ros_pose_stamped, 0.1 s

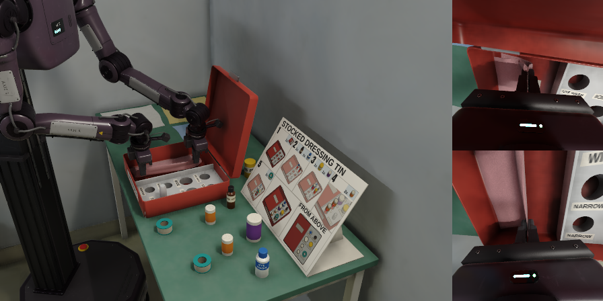R 314 29 43, -11 18 -98, 49 -85 -21, 3. L 490 129 44, -11 18 -98, 49 -85 -21, 3. Base. Camera 755 -1184 868, -10 86 -51, 99 11 0
right_pose: {position: {x: 0.3138, y: 0.0287, z: 0.0432}, orientation: {x: -0.961, y: -0.258, z: 0.029, w: 0.100}}
right_gripper: {position: 0.0029}
left_pose: {position: {x: 0.4899, y: 0.1289, z: 0.0444}, orientation: {x: -0.961, y: -0.256, z: 0.028, w: 0.101}}
left_gripper: {position: 0.0027}
base: {forward: 0.0000, left: 0.0000, turn_left: 0.000}

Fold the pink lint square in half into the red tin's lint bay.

right_pose: {position: {x: 0.3204, y: 0.0172, z: 0.0305}, orientation: {x: -0.959, y: -0.258, z: 0.032, w: 0.113}}
right_gripper: {position: 0.0050}
left_pose: {position: {x: 0.4967, y: 0.1172, z: 0.0322}, orientation: {x: -0.959, y: -0.256, z: 0.031, w: 0.114}}
left_gripper: {position: 0.0051}
base: {forward: 0.0001, left: 0.0000, turn_left: 0.000}
